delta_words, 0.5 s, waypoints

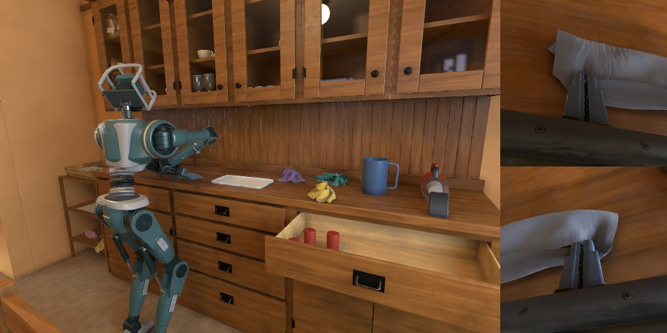R -390 391 1678, 49 49 72, 83 -1 -56, 2. L -528 393 1772, 48 49 72, 83 0 -56, 2. Base. Camera 599, -1 20 98, 100 3 0

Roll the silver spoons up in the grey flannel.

R left 2 down 5 near 9 tipaway 0 open 28 L left 7 down 6 near 5 tipleft 1 open 27 B500500500
